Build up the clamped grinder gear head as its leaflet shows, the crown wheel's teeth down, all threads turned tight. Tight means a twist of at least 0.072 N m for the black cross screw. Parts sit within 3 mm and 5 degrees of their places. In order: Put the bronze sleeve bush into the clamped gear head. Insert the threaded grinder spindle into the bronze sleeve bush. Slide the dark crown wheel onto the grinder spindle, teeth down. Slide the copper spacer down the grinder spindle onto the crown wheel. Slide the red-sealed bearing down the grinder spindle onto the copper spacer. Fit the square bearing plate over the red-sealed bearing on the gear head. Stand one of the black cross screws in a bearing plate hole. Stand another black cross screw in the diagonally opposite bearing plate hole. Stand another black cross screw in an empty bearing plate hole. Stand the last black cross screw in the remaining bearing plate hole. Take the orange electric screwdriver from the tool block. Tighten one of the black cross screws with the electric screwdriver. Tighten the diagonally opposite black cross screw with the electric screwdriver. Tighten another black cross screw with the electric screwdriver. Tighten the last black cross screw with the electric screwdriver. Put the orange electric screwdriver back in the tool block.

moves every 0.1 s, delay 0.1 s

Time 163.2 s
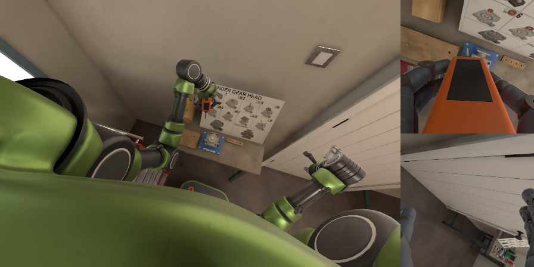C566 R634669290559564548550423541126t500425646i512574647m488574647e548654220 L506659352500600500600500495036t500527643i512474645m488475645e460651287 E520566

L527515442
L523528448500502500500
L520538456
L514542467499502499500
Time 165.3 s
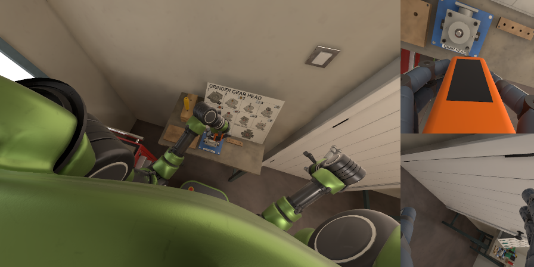C566 R634670290559564548550423541126t500425646i512574647m488574647e548654220 L520682323500600501600500491036t500527644i512474645m488475645e450655262 E520566

L497508498
hold
L498508498
hold
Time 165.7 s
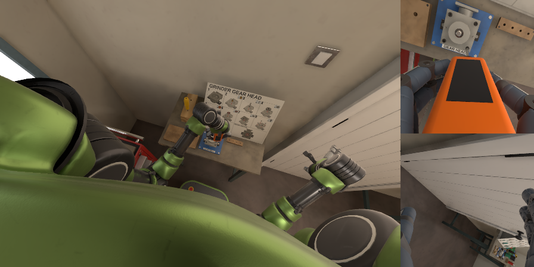C566 R634670290559564548550423541126t500425646i512574647m488574647e548654221 L520682324501600501600499491035t500527644i512474645m488475645e450655262 E520566

Lt500468485
L498508499
hold
L498508499
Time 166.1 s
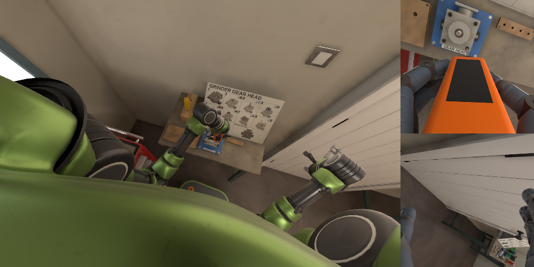C566 R634670290559564548550423541126t500425646i512574647m488574647e548654221 L520682324501600502600499491035t500527643i512474645m488475645e450655262 E520566

hold
L498508498
hold
L498508498
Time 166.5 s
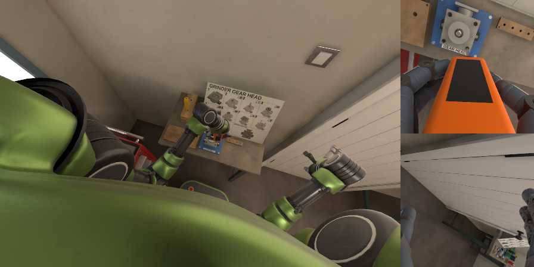C566 R634670290559564548550423541126t500425646i512574647m488574647e548654221 L520682324501600501600499491035t500527643i512474645m488475645e450655262 E520566

hold
L498508499
hold
L498508499
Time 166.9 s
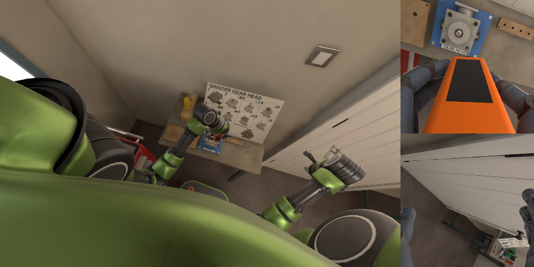C566 R634670290559564548550423541126t500425646i512574647m488574647e548654221 L520682324501600502600499491035t500527643i512474645m488475645e449655262 E520566

hold
hold
L498508498
hold
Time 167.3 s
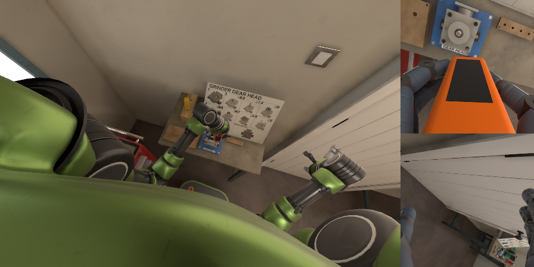C566 R634670290559564548550423541126t500425646i512574647m488574647e548654221 L520682324501600501600499491035t500527643i512474645m488475645e450655262 E520566

hold
hold
hold
hold
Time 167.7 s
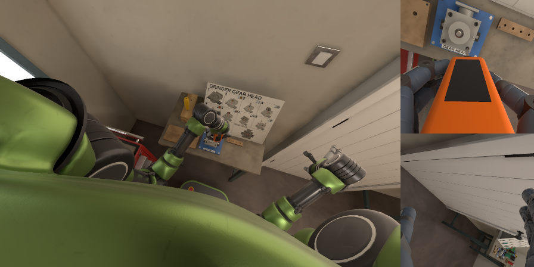C566 R634669290559564548550423541126t500425646i512574647m488574647e549654221 L520683324501600501600499493035t500527643i512473645m488475645e449655262 E520566

hold
L499504498500500502500
L500502499500498501500
L500500500500496501500
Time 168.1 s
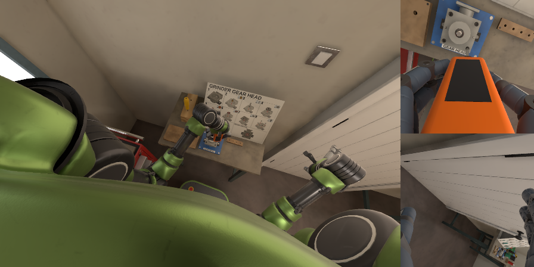C566 R634670290559564548550423541126t500425646i512574647m488574647e548654221 L520683324501600501600500494035t500527643i512474645m488475645e449655262 E520566

L500498500499495501500
L500496500500496501500
L500493499
L499490499
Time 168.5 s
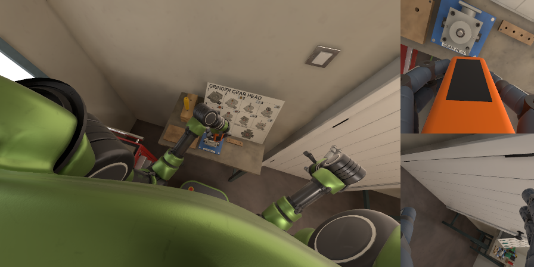C566 R634669290559564548550424541126t500425646i512574647m488574647e548654220 L520682324500600501600500499036t500527643i512474645m488475646e449655262 E520566

L499488499500500500500
L499486499
L499484500
L496479507500501500500
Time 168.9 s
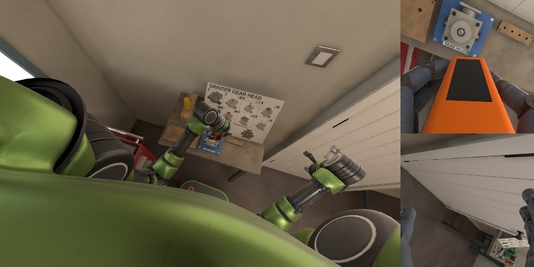C566 R634669290559564548550423541126t500425646i512574647m488574647e548654220 L520678323500600501600500500036t500527643i512474645m488475646e450655262 E520566

L491476516500502500500
L484481531500504500500
L478492543500506500500
L477508542500506501500
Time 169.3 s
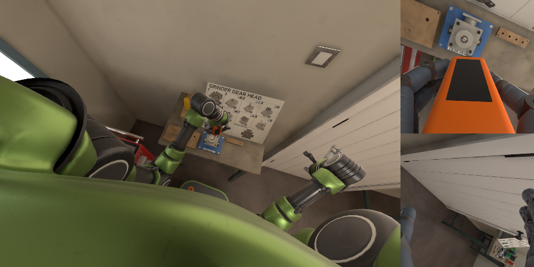C566 R634669290559564548550423541126t500425646i512574647m488574647e548654220 L516672332500600501600500496036t500527643i512474645m488475646e454654269 E520566

L481518533500505501500
L489517518
L495510508
hold
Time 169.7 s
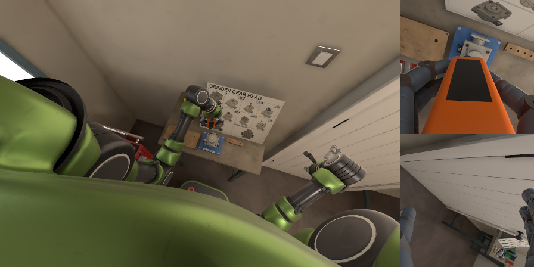C566 R634669290559564548550424541126t500425646i512574647m488574647e548654220 L512677340499600500600501491036t500527643i512474645m488475646e456654272 E520566

L499499499
hold
hold
L499502499500500499500
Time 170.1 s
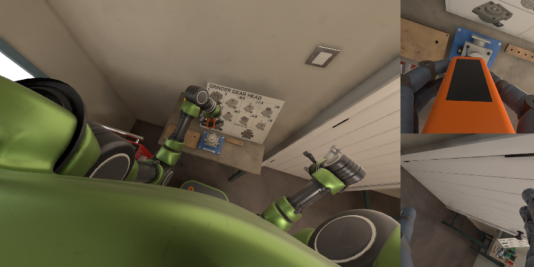C566 R634669290559564548550423541126t500425646i512574647m488574647e548654220 L511678341499600501600501491036t500527643i512474645m488475646e455654272 E520566

L499504499
L499506499
L499505499
L499505499
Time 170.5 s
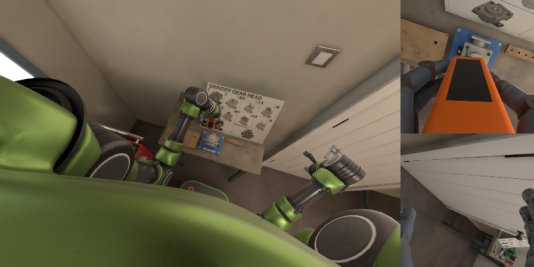C566 R634669290559564548550423541126t500425646i512574647m488574647e548654220 L511679341500600501600500491036t500527643i512474645m488475646e455654271 E520566

L499504499
L499505499
L499505498
L499505498
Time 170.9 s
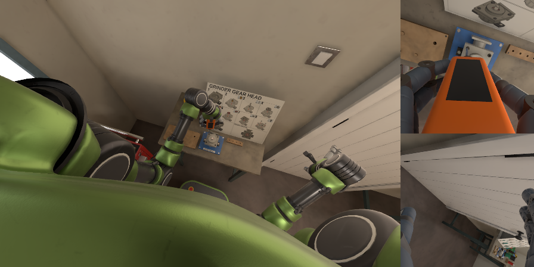C566 R634669290559564548550423541126t500425646i512574647m488574647e548654220 L511681341500600501600500491035t500527643i512474645m488475646e455654271 E520566

L498506498
L498507498
L498508498
hold
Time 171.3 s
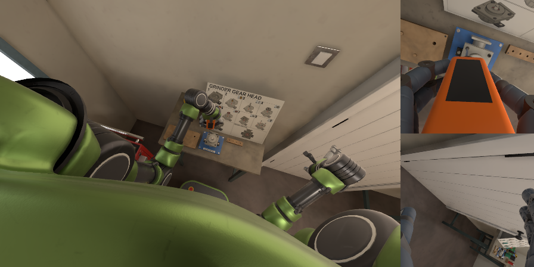C566 R634670290559564548550423541126t500425646i512574647m488574647e548654221 L511682341500600501600500491035t500527643i512474645m488475645e454654271 E520566

L498508498
hold
hold
hold
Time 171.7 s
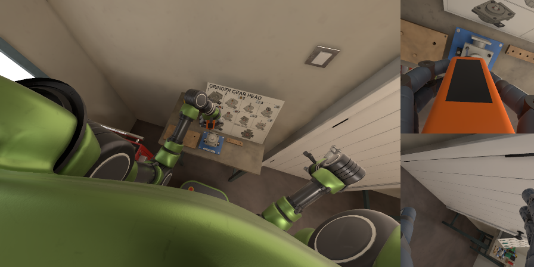C566 R634670290559564548550423541126t500425646i512574647m488574647e548654221 L511682341500600501600500491035t500527643i512474645m488475645e454654271 E520566

hold
L498508499
hold
L498508498
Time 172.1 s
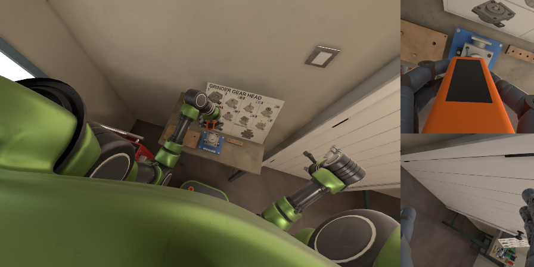C566 R634670290559564548550423541126t500425646i512574647m488574647e548654221 L511682341500600501600500491035t500527643i512474645m488475645e454654271 E520566

hold
L498508498
hold
L498508499
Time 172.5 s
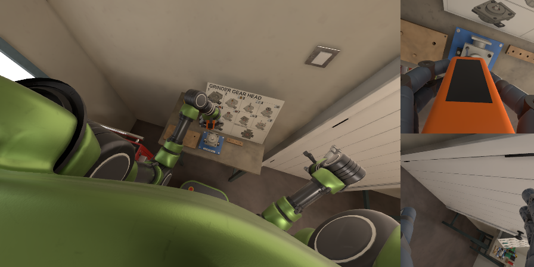C566 R634670290559564548550423541126t500425646i512574647m488574647e548654221 L511682341501600502600500491035t500527643i512474645m488475645e454654270 E520566

hold
L498508499
hold
hold
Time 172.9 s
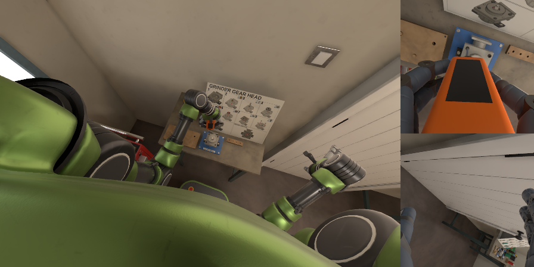C566 R634670290559564548550423541126t500425646i512574647m488574647e548654221 L511682341501600501600500491035t500527643i512474645m488475645e454654271 E520566

L499508498
hold
hold
L498507498
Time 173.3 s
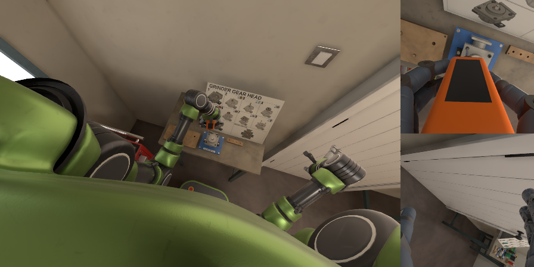C566 R634670290559564548550423541126t500425646i512574647m488574647e548654221 L511683341501600501600500492035t500527643i512473645m488475645e454654270 E520566

hold
hold
hold
L499504499500500501500
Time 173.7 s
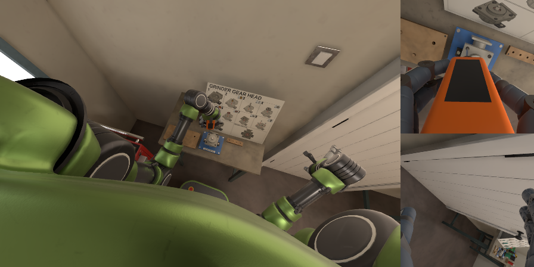C566 R634670290559564548550423541126t500425646i512574647m488574647e548654221 L511683341501600501600499493035t500527643i512473645m488475645e454654270 E520566

L500501499499498501500
L500499500499496501500
L501498500500495501500
L500496500500496501500
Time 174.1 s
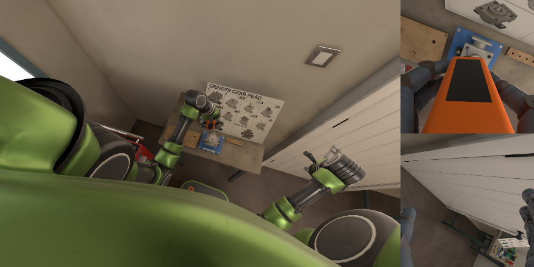C566 R634669290559564548550424541126t500425646i512574647m488574647e548654220 L511682341500600501600500498035t500527643i512474645m488475646e454654270 E520566

L500493499
L499490499
L499488499
L499487499
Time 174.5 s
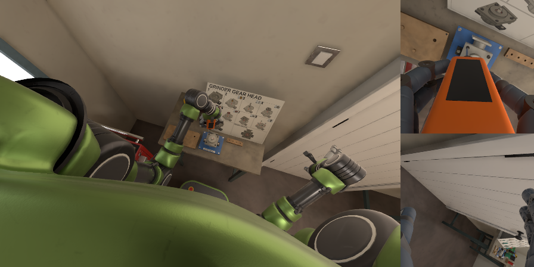C566 R634669290559564548550423541126t500425646i512574647m488574647e548654220 L511681341499600501600501500036t500527643i512474645m488475646e454654270 E520566

L499485499
L498484495500501500500
L496486489500502500500
L492493476500504500500
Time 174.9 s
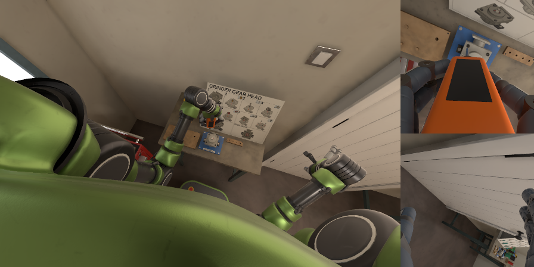C566 R634669290559564548550424541126t500425646i512574647m488574647e548654220 L511675340499600501600501499036t500527643i512474645m488475646e455654270 E520566

L489500466500506500500
L488505465500506500500
L490507472500505500500
L494505483
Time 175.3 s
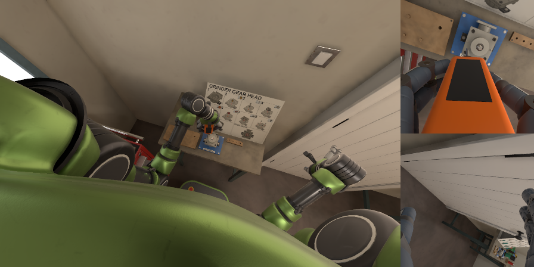C566 R634669290559564548550423541126t500425646i512574647m488574647e548654220 L508676331499600501600501493036t500527643i512474645m488475646e451655264 E520566

hold
hold
hold
hold
